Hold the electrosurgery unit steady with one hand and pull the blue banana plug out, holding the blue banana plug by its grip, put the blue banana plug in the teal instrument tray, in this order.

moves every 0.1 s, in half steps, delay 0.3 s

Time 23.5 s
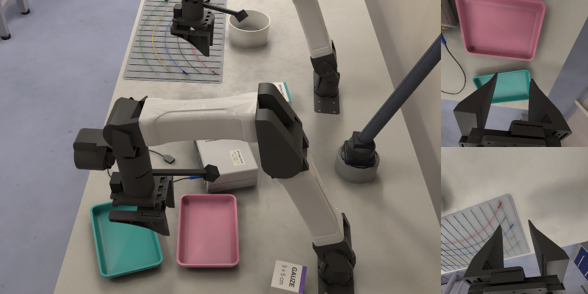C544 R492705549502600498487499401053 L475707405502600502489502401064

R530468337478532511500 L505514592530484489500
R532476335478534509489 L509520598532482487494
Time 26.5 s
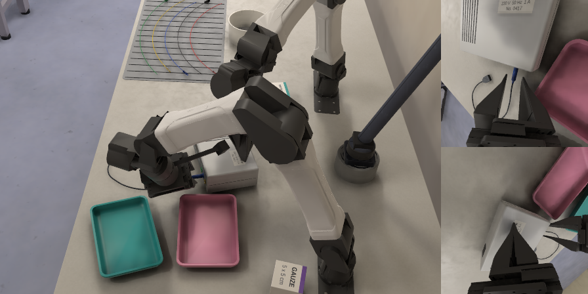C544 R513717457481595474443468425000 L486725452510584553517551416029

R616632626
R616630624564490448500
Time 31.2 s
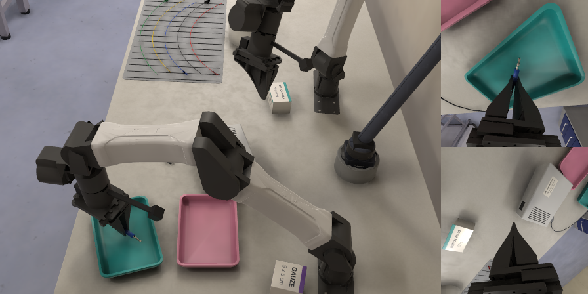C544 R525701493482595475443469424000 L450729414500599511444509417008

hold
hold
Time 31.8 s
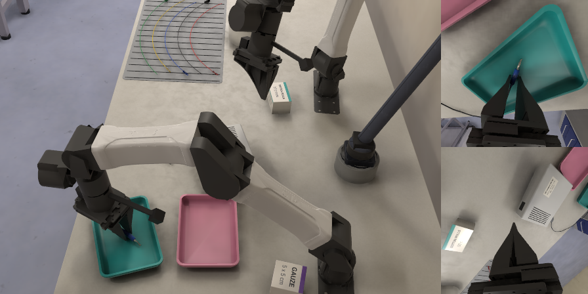C544 R525701493482595475444469423000 L451731414501599511444509418016

L532364495500504514518
L550350492501504516500
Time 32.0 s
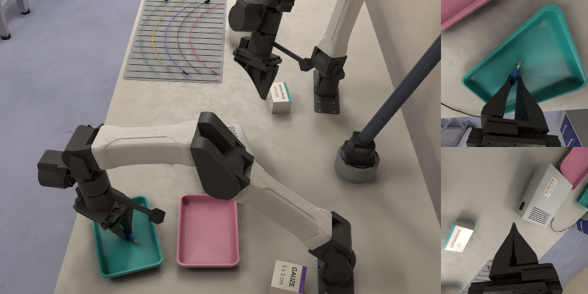C544 R525701493482595475444469423000 L451731414501599510444509418016

L566358490501504516522
L572388488500504512500
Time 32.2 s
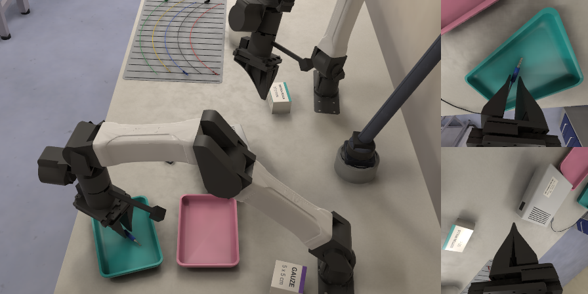C544 R525701493482595475444469423000 L452726413499599511444509418020

L562422490500504512500
L540458495
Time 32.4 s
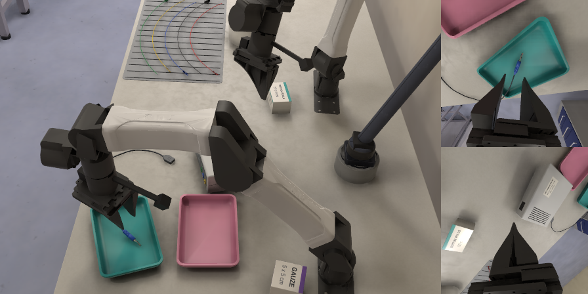C544 R525701493482595475444469423000 L454715413493599512443506418044

hold
hold
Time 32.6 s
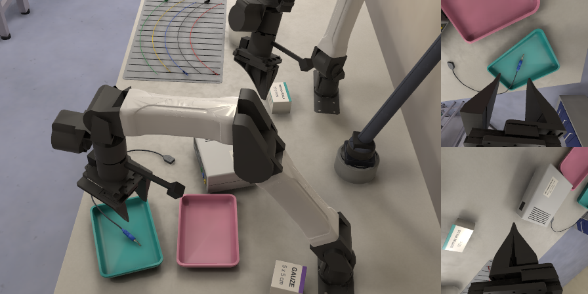C544 R525701493482595475443469423000 L459705412490599513443504418053

hold
hold
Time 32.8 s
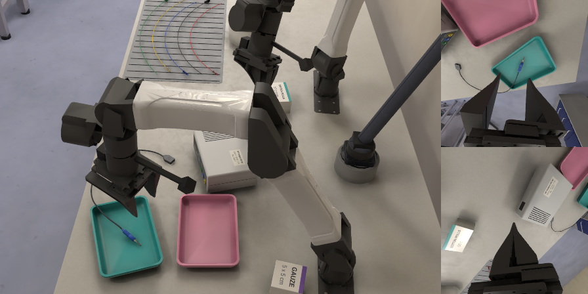C544 R525701493482595475443469423000 L463702411489599513443504418053

L498494502
hold
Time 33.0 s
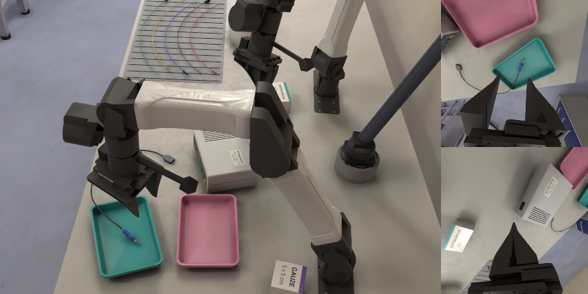C544 R525701493482595475443469423000 L463702411489599513443504418053

hold
hold
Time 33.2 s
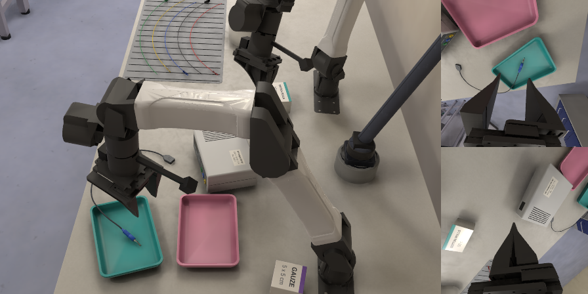C544 R525701493482595475443469423000 L463702411489599513443504418053

hold
hold
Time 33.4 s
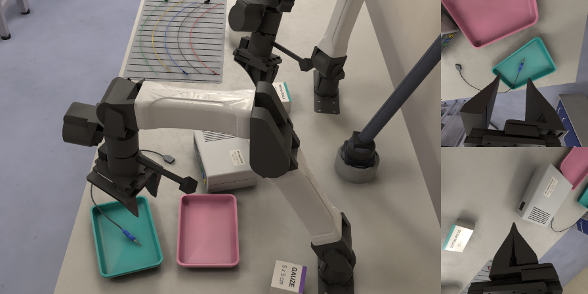C544 R525701493482595475443469423000 L463702411489599513443504418053

hold
hold
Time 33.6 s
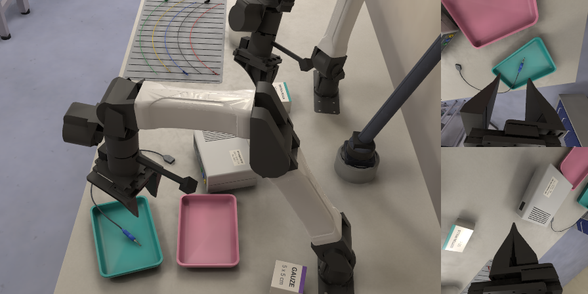C544 R525701493482595475443469423000 L463702411489599513443504418053

done
